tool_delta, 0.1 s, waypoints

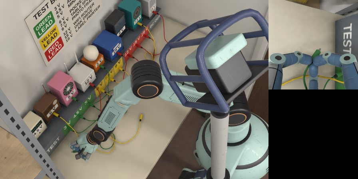R -356 1496 631, -57 82 0, -41 -28 87, 4, tips 0 -11 133, 7 4 131, -9 6 133. Base. Camera 1541, -6 84 53, 100 7 0

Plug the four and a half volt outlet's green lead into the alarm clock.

R517510489500500500496t500504498i500500501m505494495 B500500500
